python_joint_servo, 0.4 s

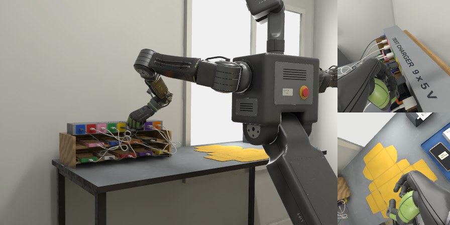R joints 115 79 -113 76 -52 77 -120, 469 -420 266, -3 91 -42, 55 -33 -77, 8, tips 17 30 107, 18 64 108, 6 44 74, -10 40 66, -21 39 59. L joints 105 33 -125 88 -116 86 -17, 593 309 147, 45 5 -89, 9 -100 -1, 0, tips 18 -41 105, 20 -50 107, 7 -44 67, -9 -40 59, -21 -40 54. Torso joints 418. Base. Camera -829 940 303, 86 -50 -5, -50 -87 1
right.servo_j([2.013, 1.374, -1.971, 1.324, -0.903, 1.342, -2.100])
right.gripper.move(0.008)
right.move_thumb(0.017, 0.030, 0.107)
right.move_index(0.018, 0.064, 0.108)
right.move_middle(0.006, 0.044, 0.074)
right.move_ring(-0.010, 0.040, 0.066)
right.move_little(-0.021, 0.039, 0.059)
left.servo_j([1.828, 0.576, -2.184, 1.534, -2.032, 1.503, -0.304])
left.gripper.move(0.000)
left.move_thumb(0.018, -0.041, 0.105)
left.move_index(0.020, -0.050, 0.107)
left.move_middle(0.007, -0.044, 0.067)
left.move_ring(-0.009, -0.040, 0.059)
left.move_little(-0.021, -0.040, 0.054)
torso.move(0.418)
base.move(0.000, 0.000, 0.000)

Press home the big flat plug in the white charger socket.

right.servo_j([2.008, 1.367, -1.973, 1.315, -0.899, 1.341, -2.105])
right.gripper.move(0.009)
right.move_index(0.018, 0.063, 0.108)
right.move_middle(0.006, 0.044, 0.075)
left.servo_j([1.816, 0.552, -2.176, 1.475, -2.029, 1.486, -0.332])
left.move_thumb(0.019, -0.050, 0.100)
left.move_index(0.022, -0.040, 0.101)
left.move_middle(0.007, -0.044, 0.063)
left.move_ring(-0.010, -0.042, 0.056)
left.move_little(-0.021, -0.041, 0.052)
